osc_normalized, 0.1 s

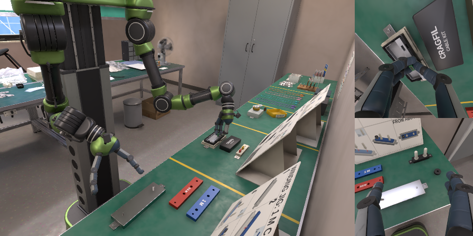R 467 -254 144, 74 -19 -65, -26 -97 -1, 126, tips 0 -75 146, 12 74 147, -12 74 147. L 504 372 53, -18 -3 -98, 80 -59 -13, 0, tips 0 7 145, 12 -4 146, -12 -9 146. Base. Camera 902 -555 596, -54 73 -43, 79 61 5

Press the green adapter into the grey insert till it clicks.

[0.000, 0.000, 0.000, 0.000, 0.000, 0.000, -1.00, 0.000, 0.000, 0.000, 0.000, 0.000, 0.000, 0.000, 0.000, 0.000, 0.001, 0.002, -0.006, 0.000, 0.000, -0.013, 0.99, 0.000, 0.000, 0.000, 0.000, 0.000, 0.000, 0.000, 0.000, 0.000, 0.000, 0.000, 0.000]
